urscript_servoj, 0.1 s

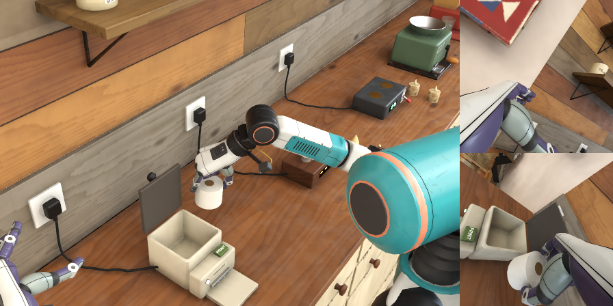R joints 59 43 -44 101 63 -73 -15, 593 -163 161, 22 -12 -97, 60 80 4, 35, tips 15 8 122, 14 86 122, 7 32 71, -8 28 66, -17 30 57. L joints 31 27 25 106 83 -68 37, 551 300 363, 32 -94 -13, -91 -27 -31, 93, tips 15 10 122, 21 -103 119, 4 -105 123, -13 -106 119, -28 -102 98. Torso joints 440. Camera -4 581 964, 47 -65 -59, -80 -60 3
servoj([1.0239, 0.7495, -0.7651, 1.7618, 1.1019, -1.2717, -0.2594]) # right
rq_move(158) # right
set_thumb([0.015, 0.008, 0.122]) # right
set_index([0.014, 0.086, 0.122]) # right
set_middle([0.007, 0.032, 0.071]) # right
set_ring([-0.008, 0.028, 0.066]) # right
set_little([-0.017, 0.030, 0.057]) # right
servoj([0.5450, 0.4774, 0.4328, 1.8417, 1.4467, -1.1841, 0.6402]) # left
rq_move(0) # left
set_thumb([0.015, 0.010, 0.122]) # left
set_index([0.021, -0.103, 0.119]) # left
set_middle([0.004, -0.105, 0.123]) # left
set_ring([-0.013, -0.106, 0.119]) # left
set_little([-0.028, -0.102, 0.098]) # left
set_torso([0.440])

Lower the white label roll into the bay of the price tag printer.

servoj([1.0650, 0.6683, -0.8049, 1.8335, 1.0073, -1.3513, -0.0895]) # right
rq_move(199) # right
set_thumb([0.017, 0.042, 0.114]) # right
set_index([0.017, 0.057, 0.120]) # right
set_ring([-0.008, 0.028, 0.065]) # right
set_little([-0.016, 0.030, 0.058]) # right
